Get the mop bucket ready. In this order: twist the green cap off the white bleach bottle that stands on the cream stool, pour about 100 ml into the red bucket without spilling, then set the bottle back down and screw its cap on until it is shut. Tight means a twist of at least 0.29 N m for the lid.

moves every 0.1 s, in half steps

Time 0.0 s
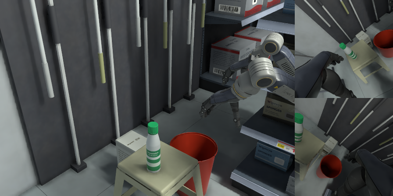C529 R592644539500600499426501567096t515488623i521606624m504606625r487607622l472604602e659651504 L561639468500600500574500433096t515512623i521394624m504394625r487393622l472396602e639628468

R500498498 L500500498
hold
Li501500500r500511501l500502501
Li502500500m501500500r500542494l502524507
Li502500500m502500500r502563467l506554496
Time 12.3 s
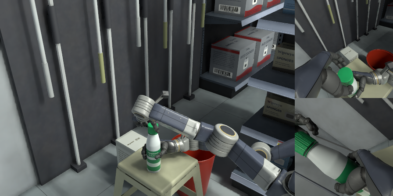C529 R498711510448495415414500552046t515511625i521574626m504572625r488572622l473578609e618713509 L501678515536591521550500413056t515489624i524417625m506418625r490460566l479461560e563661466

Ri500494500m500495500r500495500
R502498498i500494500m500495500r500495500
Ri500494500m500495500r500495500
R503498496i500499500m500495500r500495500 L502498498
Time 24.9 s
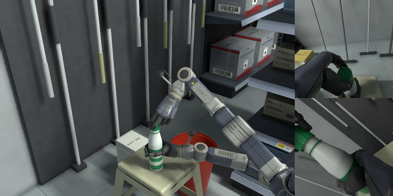C529 R496710512418495443443499582016t516524622i521560623m504551623r488555619l473572608e625727494 L503675516461591515537500593035t516480625i524431626m506429625r490457556l478458551e581662480

hold
L500486498502504500500
L500476498502508500500
L501468496502512500500
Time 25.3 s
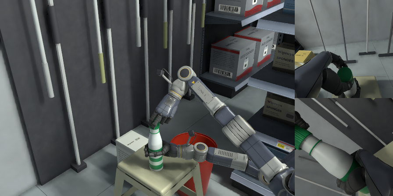C529 R496710512418495443443499582016t516524622i521560623m504551623r488554619l473572608e625727494 L503673516461590517539500592035t516480625i524431626m506429625r490457556l478458551e581661480

R502500500t500528492l500497500 L503464496500514500500
R504488501498500500500 L508458491500516500500t502460485i497519494m500518493
R508472501500500500500 L514456488500516500500t501468490i498515496m500515495
R518454511502502502500 L522456481500516500500t501469490
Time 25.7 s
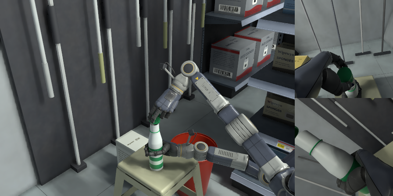C529 R496708512418496443443500582016t516524622i521560623m504551623r488554619l472571608e625727494 L504665514463591521549500587035t515480625i524430626m506429625r490457556l478458551e585660481

R528450525502506502500 L527460476500516500500e540506515
R546468549500514502500t500528492i500487496m500501500r500498499 L529470477500516500500t503469490e538508517
R565486568500520500500 L524480478500514502500t503467489i498516495m500516494
R577494572498520498500 L515490486t503468490
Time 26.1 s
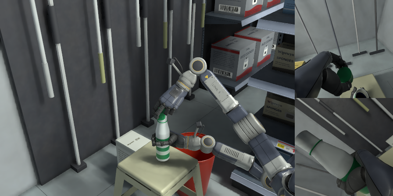C529 R506702523413495452452499587016t516524622i521560623m504551623r488554619l472571608e628731489 L510658510466590526559499581035t514480624i524430626m507428626r490457556l478458551e593662485

R582496567495520493500 L507496495i497515495
R584498564490522490500t500527492i499488497m500496497r500499500l501497500 Lt504469490i497515496
R587498560486522487500 L502498498500500500500
R590500556482522485500
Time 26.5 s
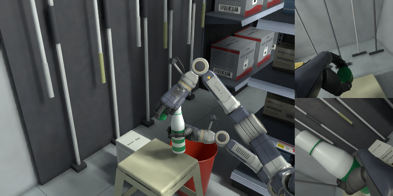C529 R524702538406498467467508594015t515524622i521560623m504549621r488554619l472571608e633735481 L510657509466590526560500580035t515480624i524430625m507428626r490457556l478458551e594663485

R590504555479522482500i500486496m501500500
R587514550476522484500
R583524545476522484500
R577544538475520483500
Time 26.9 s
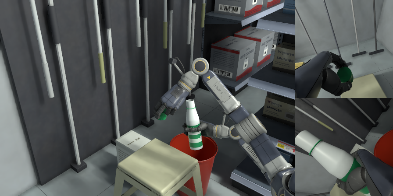C529 R543706550401505483485528595015t516524622i521560623m505549621r488554619l472571608e635735475 L510657509466590526560500580035t515480624i524430626m507428626r490457556l478458551e594663485

R569562533472518485500
R561572525470516485500
R554574518470514485500t499527492i499487496m499499500r501498499e506502487
R547572510468510486500e502498488
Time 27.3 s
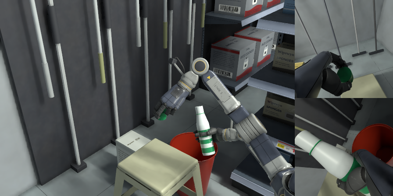C529 R557722557401513495502549587015t515524622i521560623m505549621r488554619l472571608e638736471 L510658509466590526560500580035t515480624i524430626m507428626r490457556l478458551e594663485

R540570505466508486500
R531564497466508486500
R522560490466506486500
R515556482466502486500
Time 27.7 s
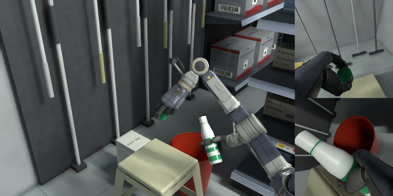C529 R564737557402521496512569572015t515524622i520560623m504549621r489554618l472571608e638735470 L510657509466590526560500580035t515480624i524430626m507428626r490457556l478458551e594663485

R510554479464500485500
R508552479464500485500
R505546481466500488500
R506536487472500489500 Lt504469490
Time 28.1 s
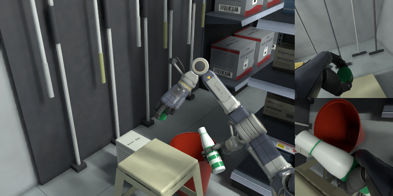C529 R566749552404528490519584551015t515524622i520560623m504549621r489554618l472571608e634732471 L510657509466590526560500580035t515480624i524430626m507428626r490457556l478458551e594663485

R503522492479498492500
R503510496489498494500
hold
hold
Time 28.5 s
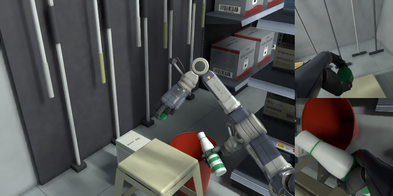C529 R566753551406530486522588543015t515524622i520560623m504549621r489554618l472571608e632731472 L510657509466590526560500580035t516480624i524430626m507428625r490457556l478458551e594663485

hold
hold
hold
R500496500
hold
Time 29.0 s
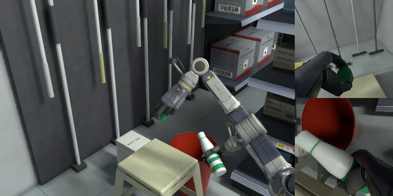C529 R566753551406530486522588543015t515524622i520560623m504549621r489554618l472571608e632731472 L510657509466590526560500580035t516480624i524430626m507428625r490457556l478458551e594663485

R500498500
hold
hold
R503498494485500493500
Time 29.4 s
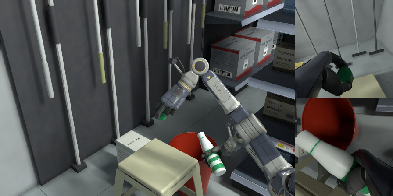C529 R566753551406531486522588542015t515524622i520560623m504549621r489554618l472571608e632731473 L510657509466590526560500580035t516480624i524430626m507428625r490457556l478458551e594663485

R504500491473498489500
R503498492481498493500
hold
Rt504535487i499479493m501493499r500501501l501498501
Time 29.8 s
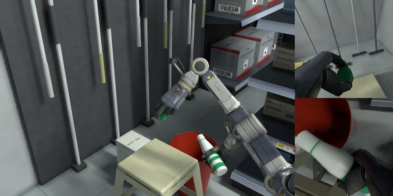C529 R567753550407532481525591532015t515524622i520560623m504549621r489554618l472571608e628727475 L510657509466590526560500580035t516480624i524430626m507428625r490457556l478458551e594663485

hold
hold
hold
R500498498492500497500t503535487i503479493m500494497l500498500
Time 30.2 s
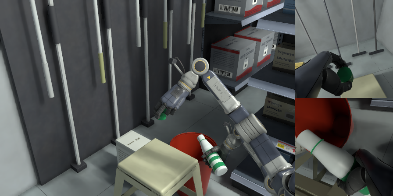C529 R567753550407532481525591532013t516525622i517559623m505547622r488554619l472570609e628727475 L510657509466590526560500580035t516480624i524430626m507428625r490457556l478458551e594663485

R501498496487500494500
R501496496489500496500
Rl501497500
R502498500
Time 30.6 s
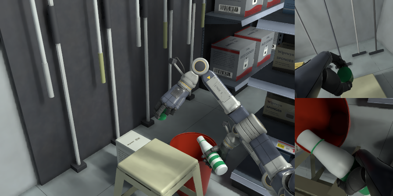C529 R567753549408533479527593526013t516525622i516559623m504547622r488555619l472568609e626726477 L510657509466590526560500580035t516480624i524430626m507428625r490457556l478458551e594663485

R502498500500500498500
hold
Rt503536487l501497499
hold
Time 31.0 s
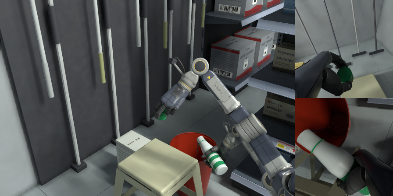C529 R567754549408533479527593526013t516524622i517559623m504547622r488555619l472566609e626726477 L510657509466590526560500580035t516480624i524430626m507428625r490457556l478458551e594663485

hold
R500496498496500497500
hold
hold
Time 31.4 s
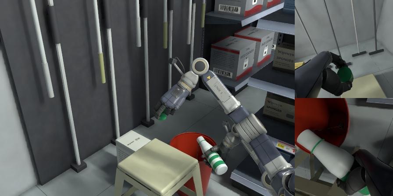C529 R567753549408533479528593524013t516524622i517559623m504547622r488555619l472565608e625725478 L510657509466590526560500580035t516480624i524430626m507428625r490457556l478458551e594663485

hold
hold
R502498500498500500500
hold
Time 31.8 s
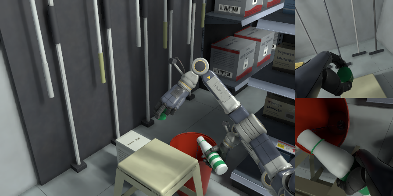C529 R567754549408533478528593523013t517524622i517559623m504547622r488555619l472565608e625725478 L510657509466590526560500580035t516480624i524430626m507428625r490457556l478458551e594663485

R502498498496500497500
hold
hold
hold
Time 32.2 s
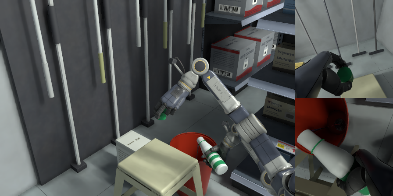C529 R567754549408534478529593522013t517524622i517559623m504547622r488555619l472565608e625725479 L510657509466590526560500580035t516480624i524430626m507428625r490457556l478458551e594663485

hold
hold
R500496500498500500500
hold
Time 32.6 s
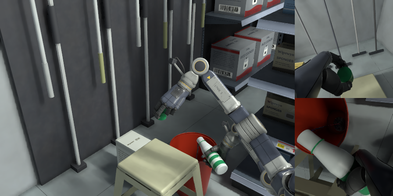C529 R567753549408533478529593521013t517524622i517559623m504547622r488555619l472565608e625724479 L510657509466590526560500580035t516480624i524430626m507428625r490457556l478458551e594663485

hold
R502498498500500498500
hold
hold
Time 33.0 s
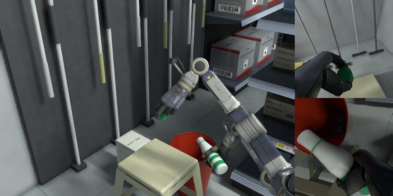C529 R567754549408534478529593521013t517524622i517559623m504547622r488555619l472565608e625724479 L510657509466590526560500580035t516480624i524430626m507428625r490457556l478458551e594663485

hold
hold
hold
hold
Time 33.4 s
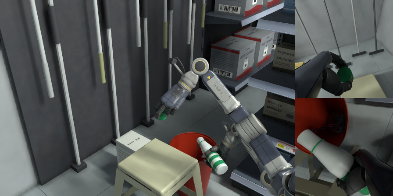C529 R567754549409534478529593521013t517524622i517559623m504547622r488555619l472565608e625724479 L510657509466590526560500580035t516480624i524430626m507428625r490457556l478458551e594663485

hold
hold
hold
hold
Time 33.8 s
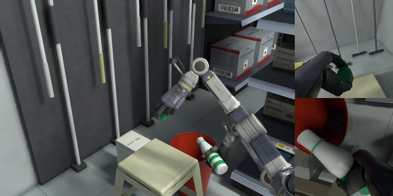C529 R567754549409534478529593521013t517524622i517559623m504547622r488555619l472565608e625724479 L510657509466590526560500580035t516480624i524430626m507428625r490457556l478458551e594663485

hold
hold
hold
hold
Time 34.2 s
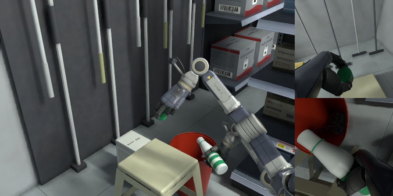C529 R567754549409534478529593521013t517524622i517559623m504547622r488555619l472565608e625724479 L510657509466590526560500580035t516480624i524430626m507428625r490457556l478458551e594663485

hold
hold
hold
R500498500502500500500
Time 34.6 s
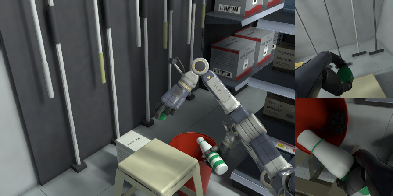C529 R567754549408534478529593522013t517524622i517559623m504547622r488555619l472565608e625724479 L510657509466590526560500580035t516480624i524430626m507428625r490457556l478458551e594663485

R500496502515500505500
R501494504529500509500
R499490506535500510500
R498484510535500510500
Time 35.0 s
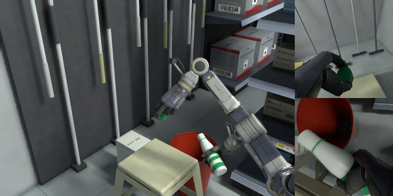C529 R566752551406531484523588541013t517524622i517559623m504547622r489555619l472565608e630729474 L510657509466590526560500580035t516480624i524430626m507428625r490457556l478458551e594663485

R496474511535498510500
R496462511537498511500
R496452513537498511500
R495446517537500511500
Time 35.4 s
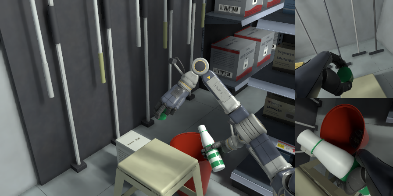C529 R565744554404527491515575564013t516524622i517559623m504547622r488555619l472565608e636734471 L510657509466590526560500580035t516480624i524430626m507428625r490457556l478458551e594663485

R493442519534500512500e511508496
R489438516534498512500e506506499
R480432511535496510500
R473430501534492512500
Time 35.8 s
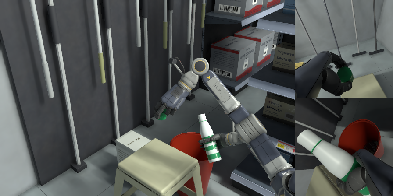C529 R561730557402519495507556582013t516524622i517559623m504547622r489555619l472565608e638736470 L510658509466590526560500580035t516480624i524430626m507428625r490457556l478458551e594663485

R465426492534490514500
R458422486532488512500
R449420477530484513500
R444420472528482513500
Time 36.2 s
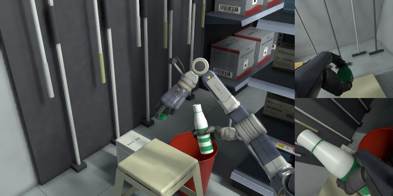C529 R551713553401511488492535593013t516524622i517559623m504546622r489555619l472565608e637736473 L510657509466590526560500580035t516480624i524430626m507428625r490457556l478458551e594663485

R436428462528480515500
R429442455528480515500
R424464450526478515500
R418480445524476516500
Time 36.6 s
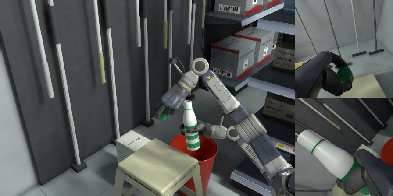C529 R534702543404504473474513596013t516524622i517559623m504546622r489555619l472565608e635735477 L510657509466590526560500580035t516480624i524430626m507428625r490457556l478458551e594663485

R415492440520476516500
R414494436518476515500
R417494432514476515500
R421498429510476512500
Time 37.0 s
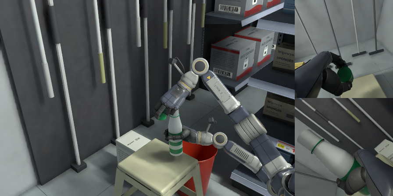C529 R516701528410497456456497590013t516524622i517559623m504546622r489555619l472565608e633736485 L510658509466590526560500580035t516480624i524430626m507428625r490457556l478458551e594663485

R426498424507476505500e476478530
R432500425502478502500e472470521
R445506433500480500500e475474518
R458518450500486498500e483482517
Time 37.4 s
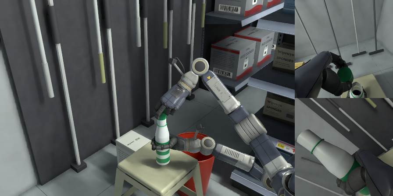C529 R502703512418496443443495582013t516524622i517559623m504546622r489555619l472565608e628731491 L510658509466590526560500580035t516480624i524430626m507428625r490457556l478458551e594663485

R477526470500492500500e493492515
R490528486500496500500e500500510 L502500500
R499524496 L509518506503490509500
R500514500 L516536511507480519500
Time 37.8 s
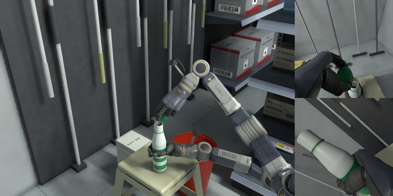C529 R500708509420496440441494580013t516524622i517559623m504546622r489555619l472565608e628731493 L511660510461588525556501583035t516480624i524430626m507428625r490457556l478458551e595665486

R502508502 L520542516508478524500
R502506500 L518540513506478521500
L511524508504486513500
hold
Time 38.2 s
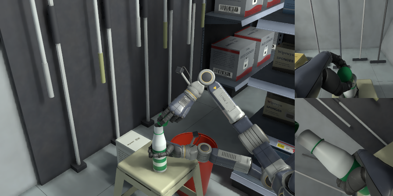C529 R500710510420496441441495580013t517524622i517559623m504546622r489555619l472565608e628731493 L513667512447581523544504590035t516480624i524430626m507428625r490457556l478458551e600678489

hold
hold
hold
hold
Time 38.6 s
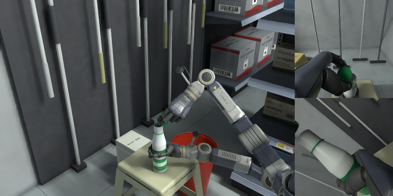C529 R500710510420496440441495580013t517524622i517559623m504546622r489555619l472565608e628731493 L513667512447582523545504589035t516480624i524430626m507428625r490457556l478458551e600677489

hold
hold
hold
hold
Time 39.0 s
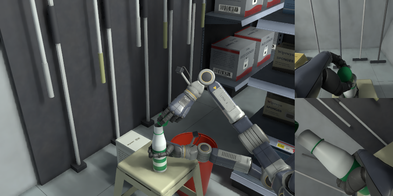C529 R500710510420496440441495580013t517524622i517559623m504546622r489555619l472565608e628731493 L513667512447582523545504589035t516480624i524430626m507428625r490457556l478458551e600677489

hold
hold
L498504500502500498500
L496510499
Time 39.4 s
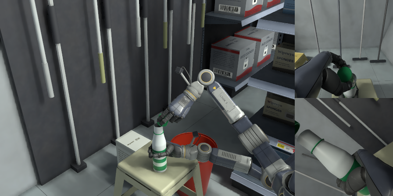C529 R500710510420496440441495580013t517524622i517559623m504546622r489555619l472565608e628731493 L513668513447582524545503589035t516480624i524430626m507428625r490457556l478458551e600677489

L494512501504502499500
L494510501505502497500t502469491
L491510503
L489508504
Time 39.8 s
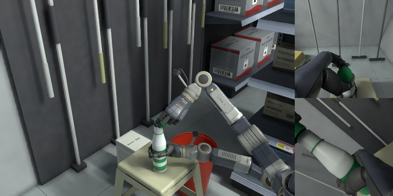C529 R500710510420496440441495580013t517524622i517559623m504546622r489555619l472565608e628731493 L511670513449582526545500589035t516480624i524430626m507428625r490457556l478458551e599678489

L489504506
L491500505
L493500503
L493500503
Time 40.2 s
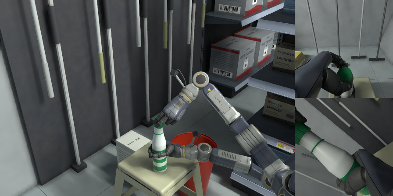C529 R500710510420496440441495580013t517524622i517559623m504546622r489555619l472565608e628731493 L508671514449582526545500589035t515480625i524430626m507429625r490457556l478458551e597677488

L498502502498500498500
L500504500497500493500
L500506500494500489500
L500506502493500484500
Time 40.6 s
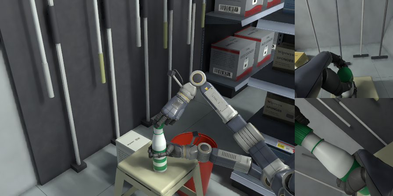C529 R500710510420496440441495580013t517524622i517559623m504546622r489555619l472565608e628731493 L508673515454586523545501589035t515480625i524430626m507429625r490457556l478458551e595675487

L498508502491500480500
L498510500489500480500
L498512500491500482500t503466489m499517493
L500516502493502484500t503468490i497515496m499516494
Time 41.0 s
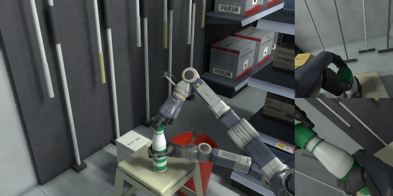C529 R500710510420496441441495580013t517524622i517559623m504546622r489555619l472565608e628731493 L508676515467593516545501589035t515480624i524430626m507429625r490457556l478458551e587667484

L500516500
L502512498
L502506498500500500500
hold
